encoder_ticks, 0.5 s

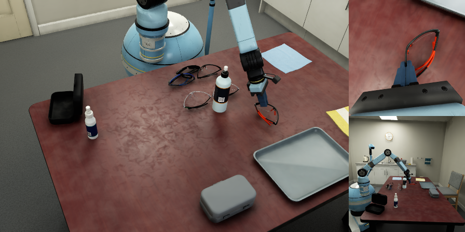R joints -60 46 -8 94 47 26 114, 577 664 799, 1 41 -91, 99 -13 -5, 5. Camera 1795 603 1819, -69 -19 -70, -30 95 3
1369,2575,1957,3117,2577,2347,3341,5

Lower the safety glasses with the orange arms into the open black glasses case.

1371,2506,1893,3085,2521,2462,3392,6
